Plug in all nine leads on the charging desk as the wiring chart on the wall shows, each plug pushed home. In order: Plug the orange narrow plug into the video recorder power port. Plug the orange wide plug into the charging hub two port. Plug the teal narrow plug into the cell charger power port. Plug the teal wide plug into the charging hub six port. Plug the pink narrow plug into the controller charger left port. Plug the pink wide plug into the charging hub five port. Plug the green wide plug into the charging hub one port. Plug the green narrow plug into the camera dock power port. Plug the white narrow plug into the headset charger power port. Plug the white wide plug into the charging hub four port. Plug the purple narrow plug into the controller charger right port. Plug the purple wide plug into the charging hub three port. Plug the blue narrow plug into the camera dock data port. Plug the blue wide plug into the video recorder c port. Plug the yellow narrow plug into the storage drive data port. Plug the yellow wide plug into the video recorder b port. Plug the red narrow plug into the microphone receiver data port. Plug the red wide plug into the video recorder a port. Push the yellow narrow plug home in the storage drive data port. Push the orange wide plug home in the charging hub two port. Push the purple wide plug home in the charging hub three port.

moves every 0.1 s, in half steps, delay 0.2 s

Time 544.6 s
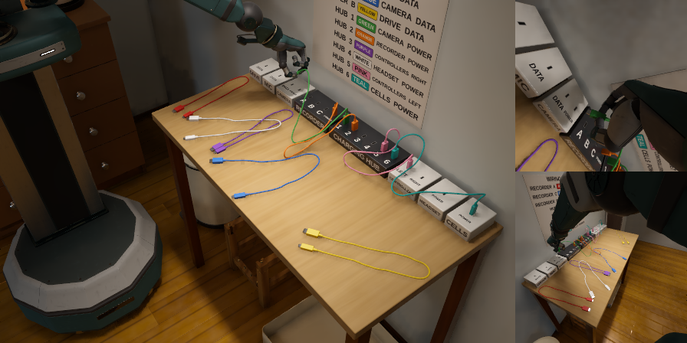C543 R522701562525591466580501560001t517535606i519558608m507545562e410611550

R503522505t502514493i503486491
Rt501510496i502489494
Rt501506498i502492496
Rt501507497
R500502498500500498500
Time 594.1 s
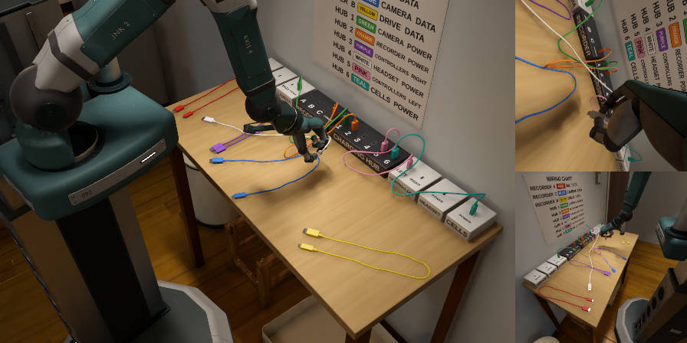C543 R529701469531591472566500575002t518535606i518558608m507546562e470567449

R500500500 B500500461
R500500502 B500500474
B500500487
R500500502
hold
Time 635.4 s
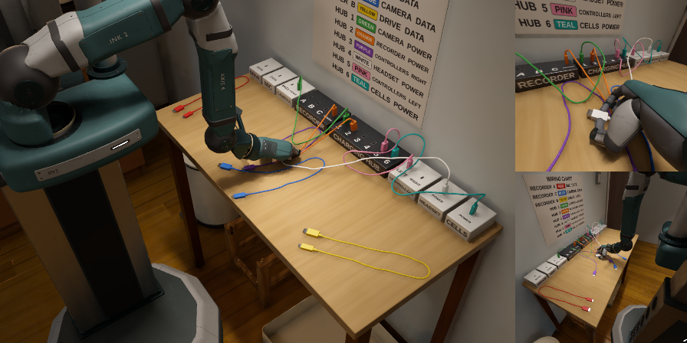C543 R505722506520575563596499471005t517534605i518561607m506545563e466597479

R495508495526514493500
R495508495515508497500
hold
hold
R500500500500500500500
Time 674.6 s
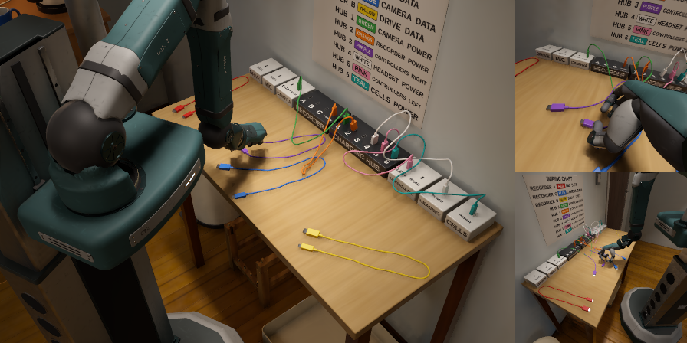C543 R481713507478587545590500543011t518529606i517566608m506544575e467581467

R499502502498498499500t500501500i500499500
R498512506490488494500
R499522510482480490500
R498528512481478489500
R498528512482478490500
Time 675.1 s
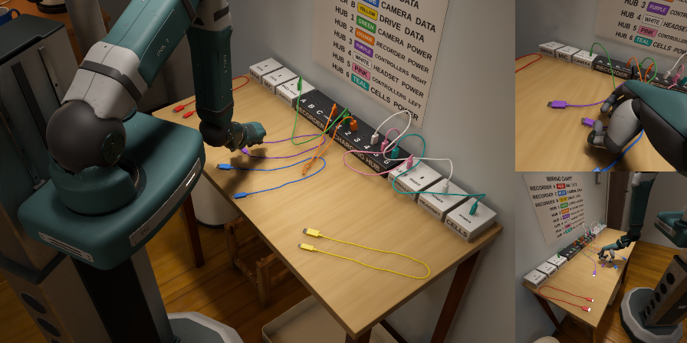C543 R481716508479590537586499550010t518529606i517565608m506544575e467582468

R498526506488486492500
R499522502495492496500
R500518500498498499500
R500512500
hold
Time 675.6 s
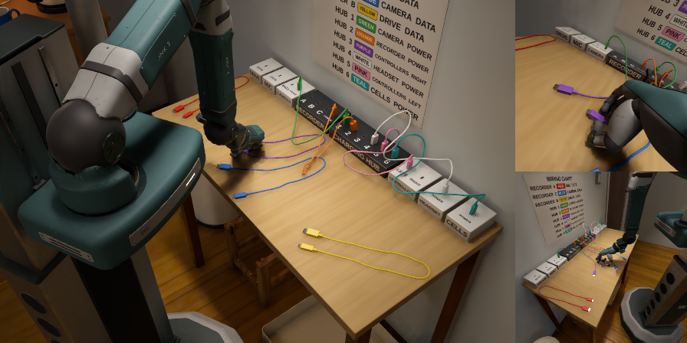C543 R481723509480594527580500560010t518529606i517565608m506544575e467586470

R500504500t500499500
hold
Rt500499501
Rt500504501i501495501
hold
R500506500
Rt499503500i500495500
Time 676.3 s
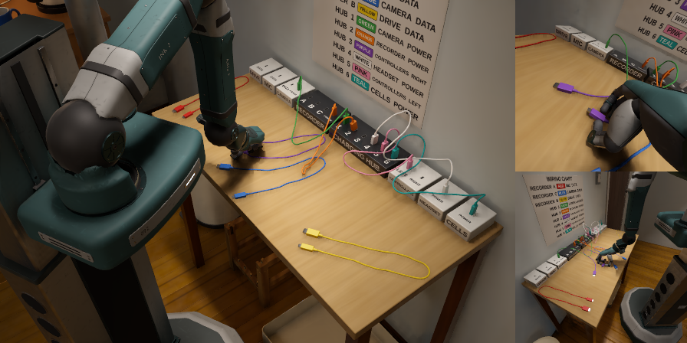C543 R481723509480594527580500560007t518531606i518562608m506544575e467586470

Ri500495500
Rt499502500i500495500
Rt500500499i500499499m500500499
Rt500502498i500498498m500500497
Rt500504497i501496497
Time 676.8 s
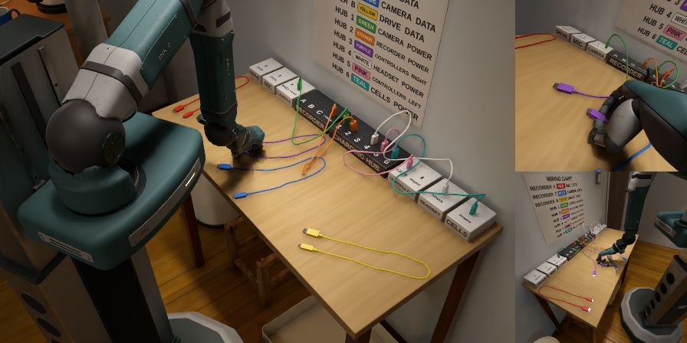C543 R481723509480594527580500560003t518533606i518558608m506544574e467586470

Rt500504498m500500497
Rt500504499i501495499m500500497
Rm500500497
hold
R498504499m500500497
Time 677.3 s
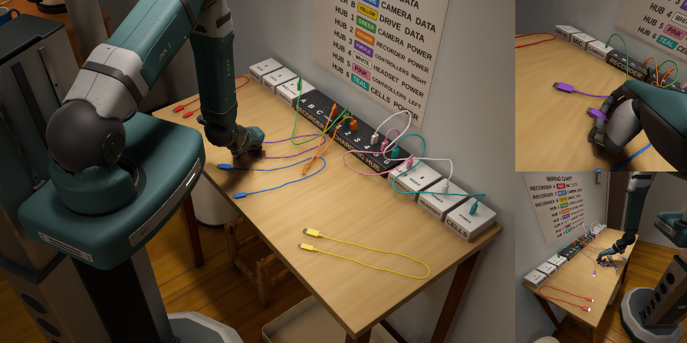C543 R481723509480594527580500560001t519534605i519557607m506544570e467587470

hold
hold
R498504499502502501500m500500497
R498504499509512508500
R498506499518522513500
R497506497522526514500m500501498
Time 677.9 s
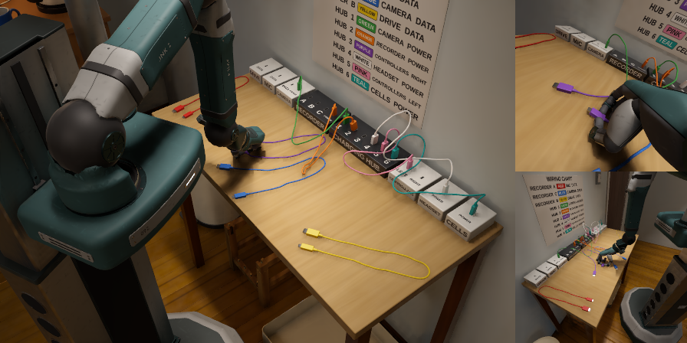C543 R481723509480594528581499559001t518534606i519557607m506544565e467587470

R497506497525526514500
R498506499527524515500
R498506499528522513500
R500506497529522512500
R500506497532520512500
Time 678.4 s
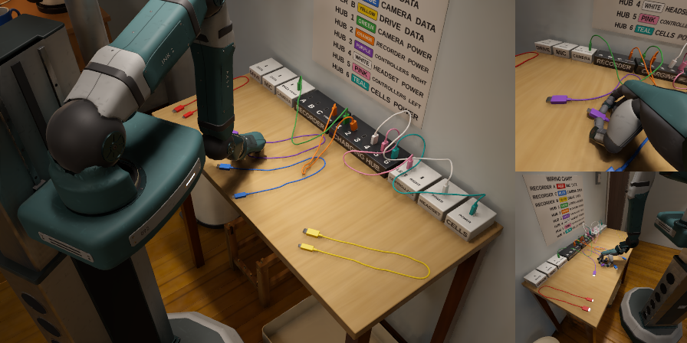C543 R481723510478582552592500539002t518534605i519557607m506545563e469594472

R498506499533518510500
R498506499531514510500
R498506499519508506500
Rt500505498i501493497
hold
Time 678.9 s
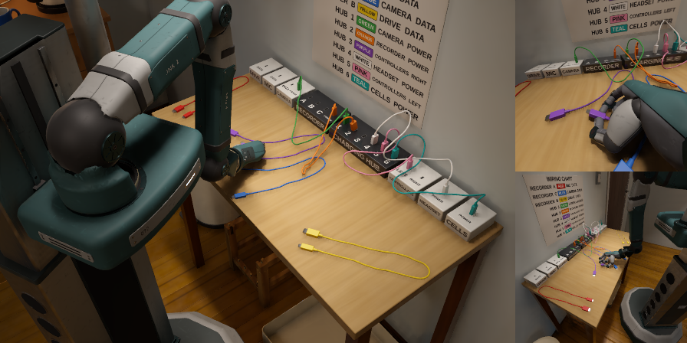C543 R481722511481563575597499525002t518534606i519558608m506545563e470605474

hold
hold
hold
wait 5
R497506500490496499500
R498504499479492497500t500503499i500497499m500500502
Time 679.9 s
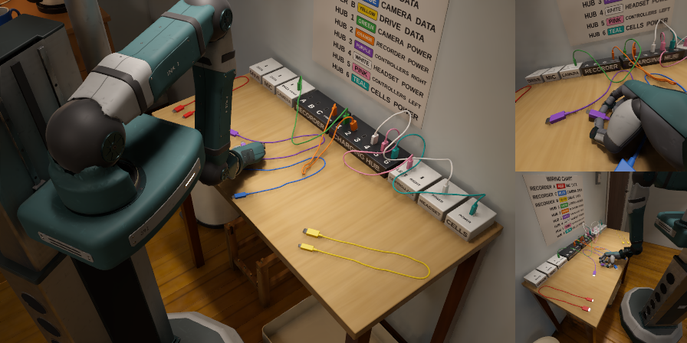C543 R481722511482562576597499525002t518534606i519557608m506545563e470605474

R498504499474488494500t499500500i499501500m500499507
R497504500475486495500t499499500i499504500m500497509
R496504499484492497500t499499501m500498506
Ri499504501m500499504
R498504499t498498501
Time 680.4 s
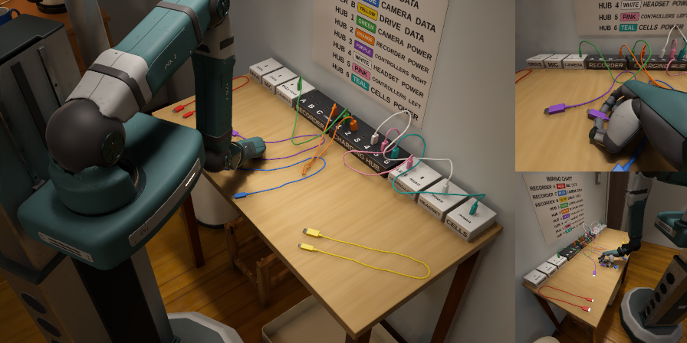C543 R481723510479576561594500533002t519534606i518559607m506542571e469597472

Ri499503502
Rt499500500i500502501m500502502
Rt499503499i500499500m500502501
Rt500505498i501496499m500501498
Rt500506498m500500497
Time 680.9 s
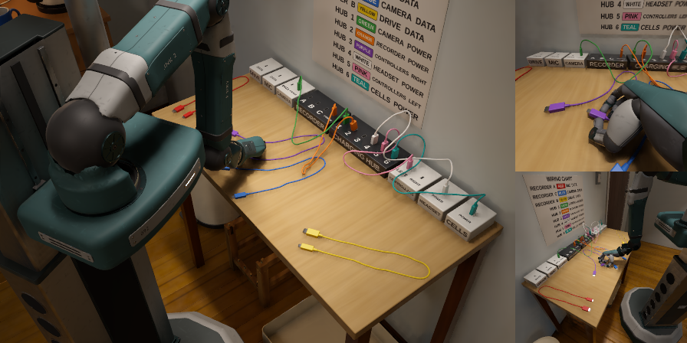C543 R481723510479576561594500533003t519534606i518560607m506543573e469597472

Rm500500497
Rt500504499i500496499m500500497
Rm500500497
Rm500500497
hold
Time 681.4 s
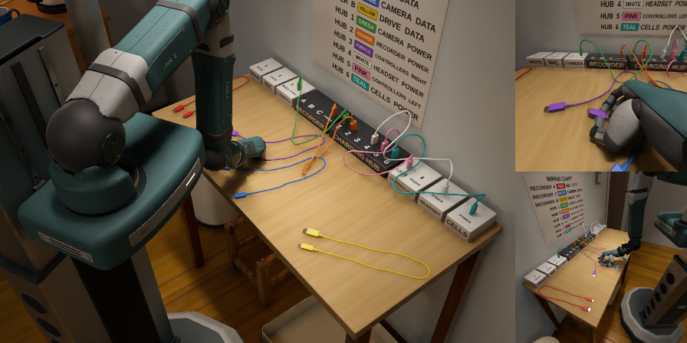C543 R481723510479576561594500533001t519536605i519560607m506544569e469597472

R498504499510506503500m500500497
R498506499520512507500
R498506499526514509500
R498506499526512509500m500501498
R498504499516508506500
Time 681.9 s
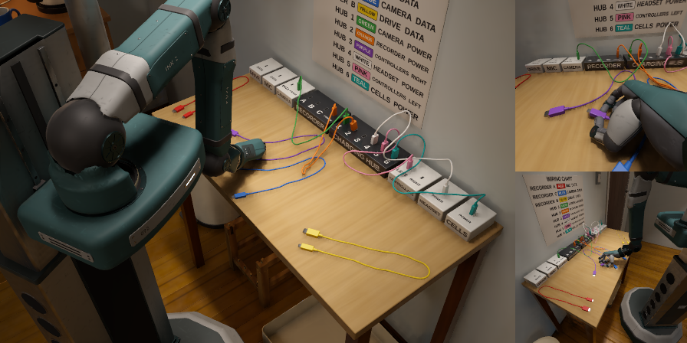C543 R481722511480568571596499527001t518536605i518559607m506544565e470602473

hold
hold
R496506499502500501500t500506497i501494497
R496504499t501512494i502489494
R496498499t502515492i503486492
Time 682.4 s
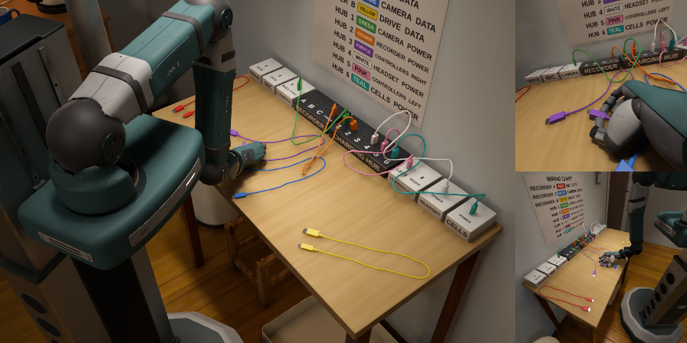C543 R481722511482562576597499524001t518536606i518559607m506545564e470605474

R497490500499500502500
R499476502494494492500t502515491i503485491
R500466500486486483500t501512494i502488494m500501499
R500462500480482478500t500508496i501492496m500501498
R501462498478482476500t500506497i501494497
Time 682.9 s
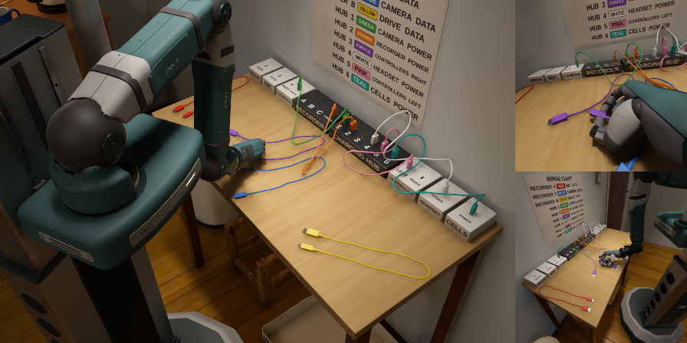C543 R481718511482568571595494529001t518536606i518559607m506545563e469599473

R506464500478482476500
R511470499478482476500m500500501
R517474496478482476500
R522478493477482475500
R526482491477482475500
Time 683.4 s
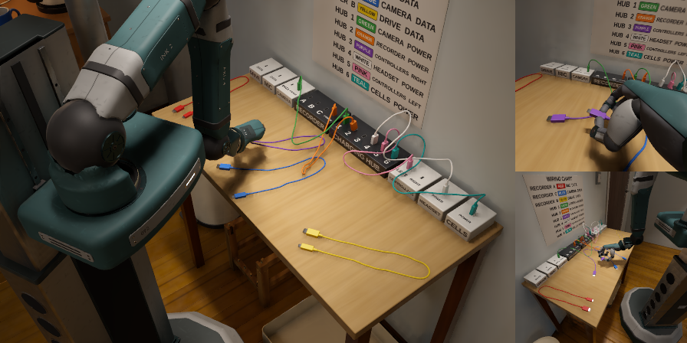C543 R483710509488584554586482547001t518536606i518559607m506546562e468585468

R532484490477482475500
R535486490475482476500
R536488489475484476500
R539488488477482478500
R539490488477482478500
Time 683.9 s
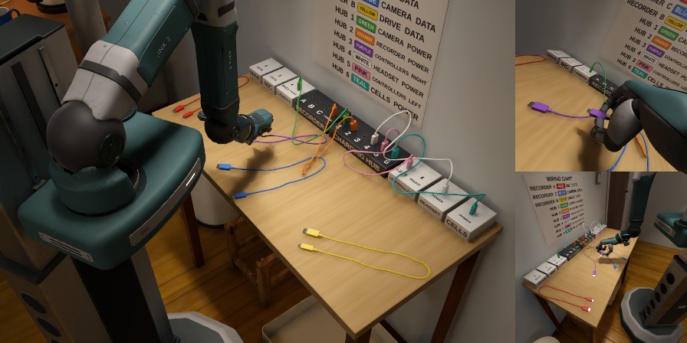C543 R492706506502594533572476565001t518536606i518559607m506546563e470576463

R540492487476482479500
R540490487476480479500
R540490487476480479500
R540490487474480481500
R542490488474480481500
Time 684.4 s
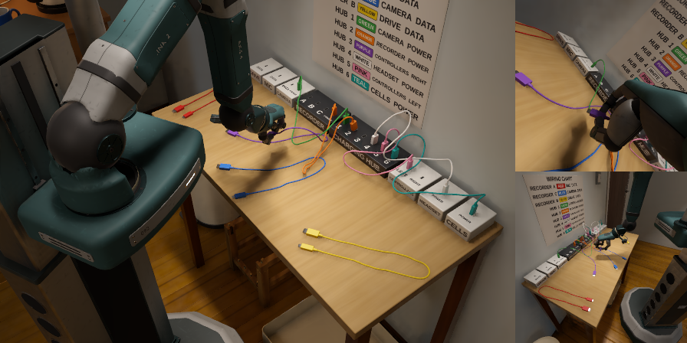C543 R503704502517598513554479582001t518536606i518559607m506546563e472571458

R540492487476478482500
R539492488476478482500t501507496i501493496
R540490487476478482500t501507497i501494497
R540490487476478482500
R536492489477478483500
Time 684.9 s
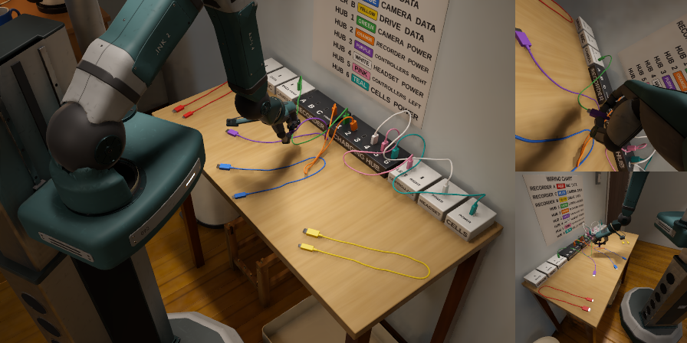C543 R514702499533594496534492594001t518536606i518559607m506546563e474569454

R523496491485486490500i501493496
Ri501494497
hold
R500498500
B500500499
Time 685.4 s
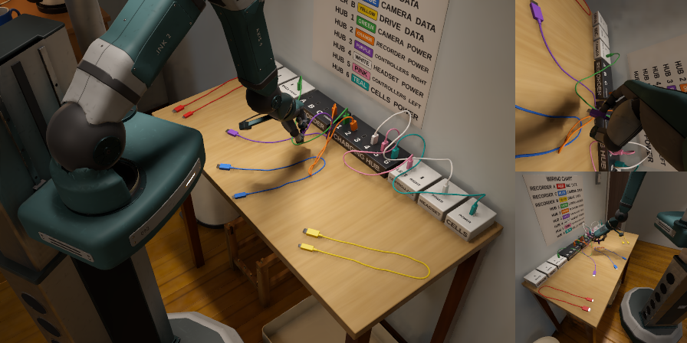C543 R520701497541591490523500597001t518536606i518559607m506546563e475568452

B500500492
B500500478
R501500498 B500500462
B500500448
R501500498 B500500438
B500500431
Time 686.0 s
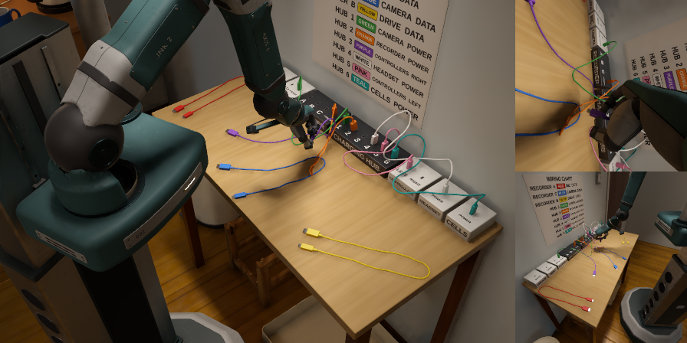C543 R528701485540591486533500594001t518536606i518559607m506546563e480568445

B500500428
B500500428
B500500433
B500500441
B500500453
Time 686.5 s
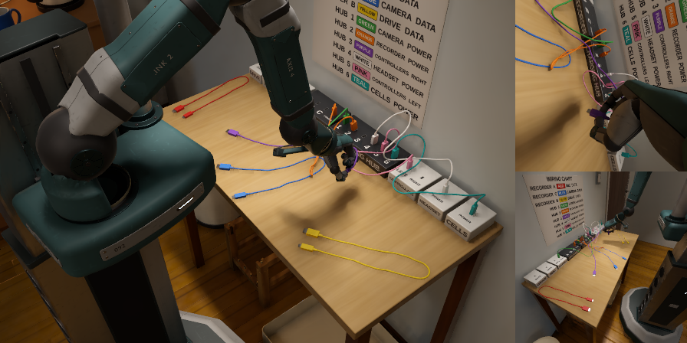C543 R545701454535591476556500583001t518536606i518559607m506546563e487568427

B500500467
B500500483
R500500502 B496500495
B486500501
B471500502
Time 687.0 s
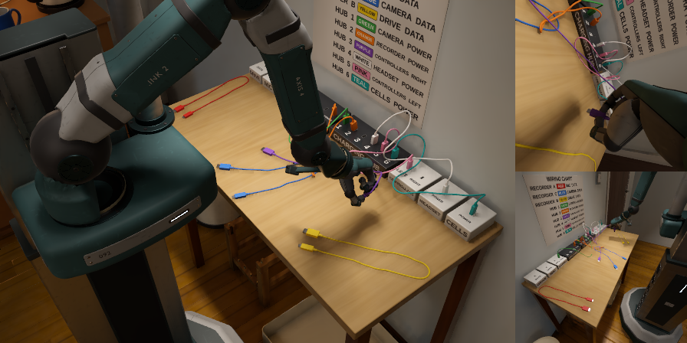C543 R549701440532591473565500576001t518536606i518559607m506546563e489568420

B458500501
B448500501
B442500501
B438500500
R498498501 B439500500
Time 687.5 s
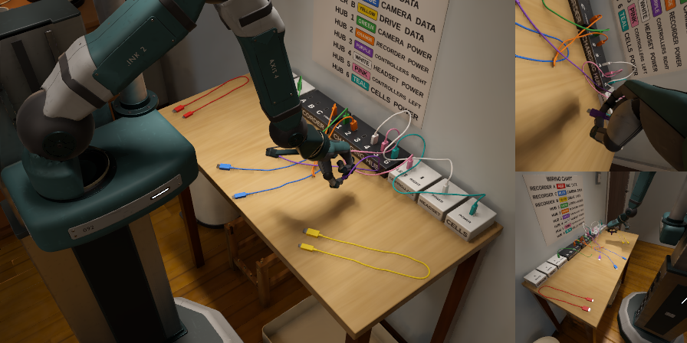C543 R535701459532591473564500577001t518536606i518559607m506546563e475568439

B443500500
B452500501
B463500501
B477500500
hold
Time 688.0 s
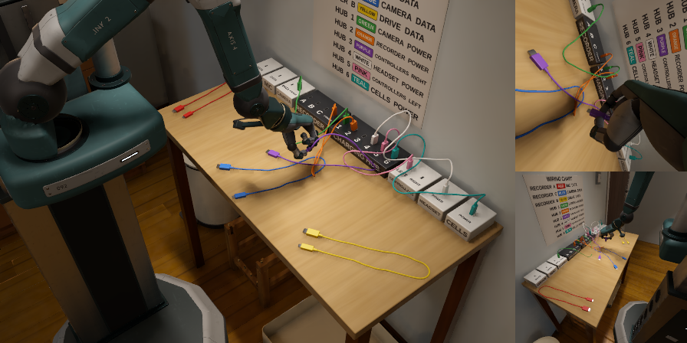C543 R519700482532591473564500577001t518536606i518559607m506546563e459568462

hold
B500500500
R500500500
R521496482500506500500
R553492451500514500500
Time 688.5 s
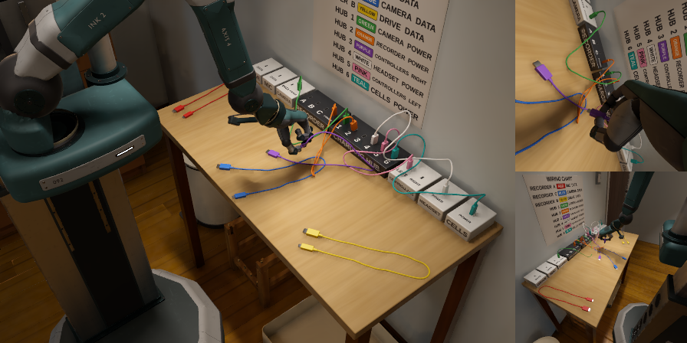C543 R518700484532591473564500577001t518536606i518559607m506546563e458568464

R574490434500518500500
R577488430500518500500i501493497
R577488430500516500500t501509495i502492496
R579486429500516500500t501511494i502490495
R584488436500514500500t501513493i502489494
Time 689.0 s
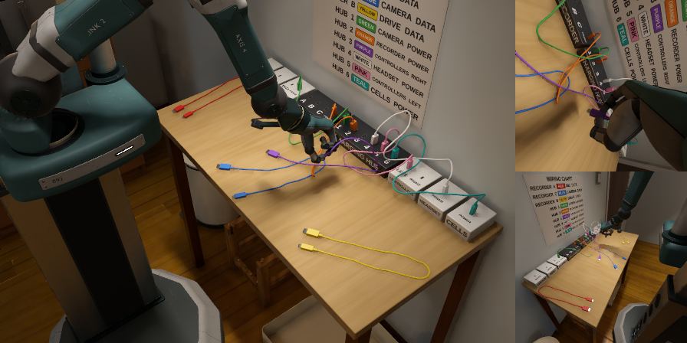C543 R535698469528591468575500567001t518536606i518559607m506546563e462570455

R588488445500512498500t501514492i502487493
R593488465499508498500t502516491i503486492
R599490483
R601492500i503485491
R600492512
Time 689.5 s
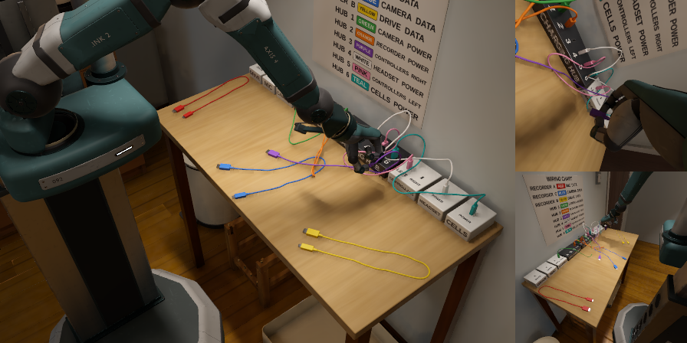C543 R560695457525591466580501560001t518537606i518559607m506546563e468579448

R600496519
R599504523
R583524521
R561550519500498498500
R535556515
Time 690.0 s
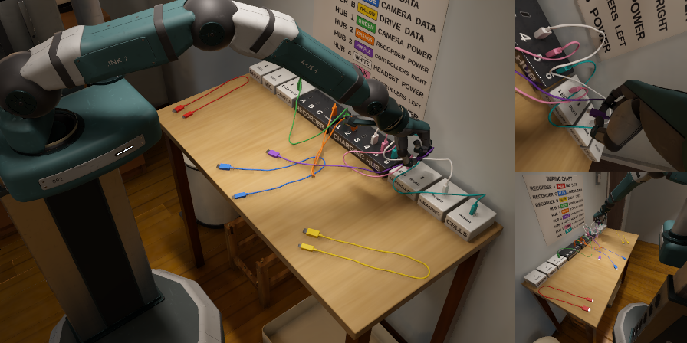C543 R585696461524591466580501560001t518537606i519559607m506546563e476602450

R516550510
R506530508i502485491
Rt501512494i501489494m500500499
R500502502500500498500t500507496i500493496
Ri501493497
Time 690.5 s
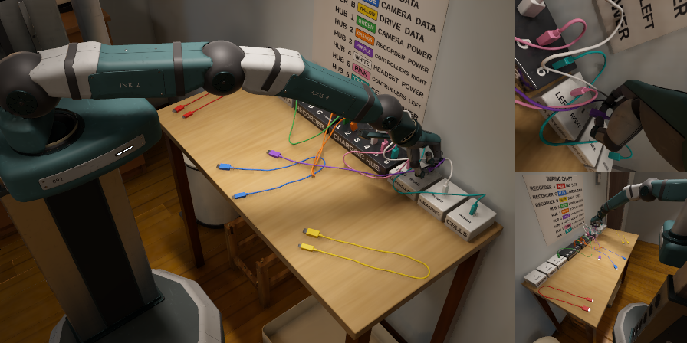C543 R590707464525591466580501560001t518537606i519559607m506546563e477620450

hold
hold
R503506497505506497500
R508518492512514495500
R506522491511512497500
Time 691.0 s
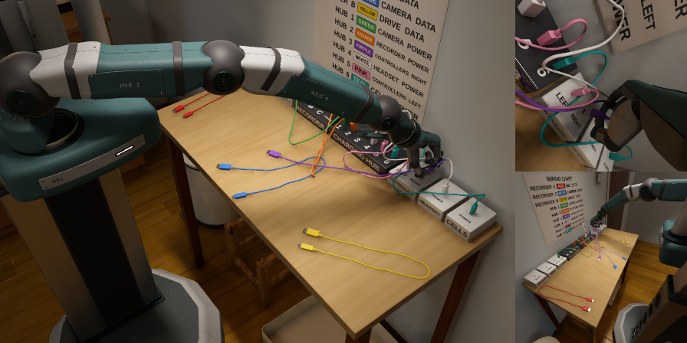C543 R591707464526591467581499559001t517536606i518559607m506546562e477620450

R503516497507506498500
R500508500t501506497i501494497m500500501
R496508501500500500500
R495508503t501507497
Rt501508496i501492496
